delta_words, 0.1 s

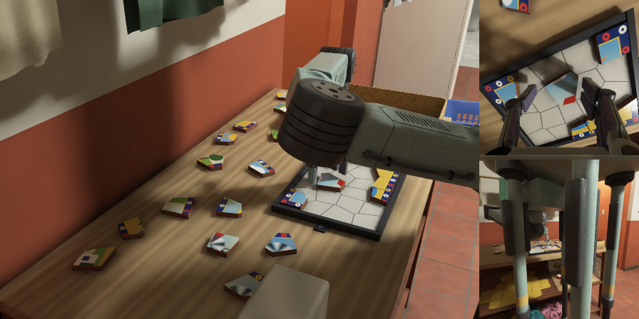R 194 517 921, 0 100 0, 78 0 63, 76. Base. Camera 560, 0 47 88, 100 0 0

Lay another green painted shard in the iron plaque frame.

R left 40 up 10 away 17 ccw 13 open 15
